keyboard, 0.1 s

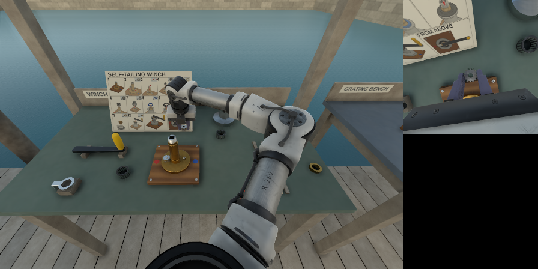R -82 474 568, 0 97 26, 100 0 0, 28. Base. Camera 571, 0 68 74, 100 0 0

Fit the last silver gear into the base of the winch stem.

> d7 r4 s19 q7 x28
